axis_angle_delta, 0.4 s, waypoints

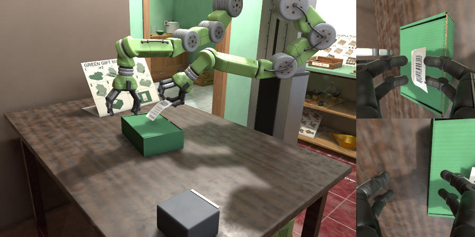R 682 -37 147, 12 0 -99, -99 -2 -12, 84, tips 18 -50 147, 18 50 147, -18 50 147, -18 -49 147. L 499 -33 172, 61 -34 -72, -76 0 -64, 23, tips 19 19 131, 18 -20 131, -18 -19 131, -18 23 130. Base. Camera 1003 1071 544, -43 -83 -35, -89 45 2

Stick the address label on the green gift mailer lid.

right position: 0.1 0.0 0.0; rotation: 0.00 0.76 -0.65 0.8; gripper: 11.9; thumb: 0.0 -1.7 0.0; index: 0.0 1.8 0.0; middle: 0.0 1.7 0.0; ring: 0.0 -1.8 0.0
left position: 2.8 -0.7 -0.8; rotation: -0.01 0.06 -1.00 2.8; gripper: 1.5; thumb: 0.0 -0.2 0.0; index: 0.0 0.4 0.0; middle: 0.0 0.4 0.0; ring: 0.0 0.1 0.1
base: 0.0 0.0 0.0
